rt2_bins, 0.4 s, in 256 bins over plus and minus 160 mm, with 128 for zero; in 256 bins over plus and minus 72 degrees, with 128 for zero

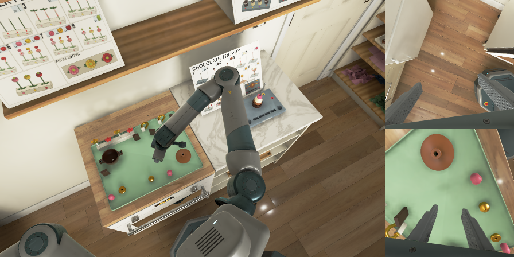R 497 -249 963, 25 8 -97, -32 95 -1, 54. L 560 554 1071, 0 0 -100, 0 -100 0, 128. Base. Camera 119 8 2063, 25 -38 -89, -85 -52 -2

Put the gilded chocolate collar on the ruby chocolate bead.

0 153 200 114 128 128 132 147 128 128 128 128 128 128 0 128 128 128
